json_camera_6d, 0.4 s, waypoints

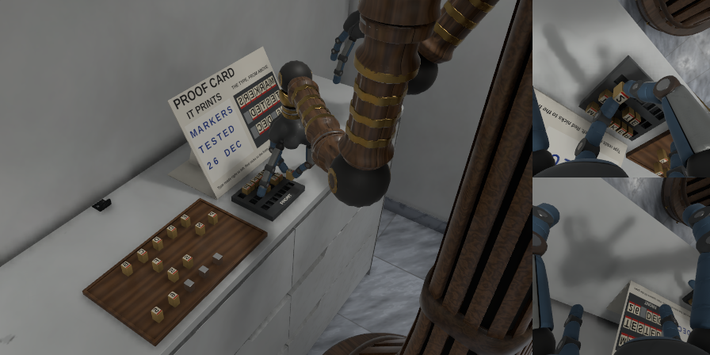R 291 -339 1566, -1 78 62, -74 41 -53, 195, tips 0 -110 179, 109 0 179, 0 109 179, -109 0 179. L 68 -22 1411, -1 78 62, 81 37 -46, 17, tips 0 18 179, 137 0 165, 0 -18 179, -137 0 164. Camera 1826, 1 -78 -62
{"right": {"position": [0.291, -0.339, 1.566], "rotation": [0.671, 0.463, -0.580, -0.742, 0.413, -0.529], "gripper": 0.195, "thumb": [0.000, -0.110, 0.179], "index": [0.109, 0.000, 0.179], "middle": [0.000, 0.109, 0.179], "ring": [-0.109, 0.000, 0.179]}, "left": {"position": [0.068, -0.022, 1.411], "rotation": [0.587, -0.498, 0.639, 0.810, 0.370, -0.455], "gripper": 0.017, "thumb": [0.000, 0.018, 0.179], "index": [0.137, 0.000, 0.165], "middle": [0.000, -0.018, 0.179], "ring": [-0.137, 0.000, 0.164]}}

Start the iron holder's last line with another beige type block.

{"right": {"position": [0.292, -0.339, 1.567], "rotation": [0.671, 0.463, -0.580, -0.742, 0.414, -0.528], "gripper": 0.195, "thumb": [0.000, -0.110, 0.179], "index": [0.109, 0.000, 0.179], "middle": [0.000, 0.109, 0.179], "ring": [-0.109, 0.000, 0.179]}, "left": {"position": [0.068, -0.008, 1.423], "rotation": [0.587, -0.499, 0.638, 0.810, 0.370, -0.455], "gripper": 0.002, "thumb": [0.000, 0.016, 0.179], "index": [0.137, 0.000, 0.164], "middle": [0.000, -0.015, 0.178], "ring": [-0.138, 0.000, 0.164]}}
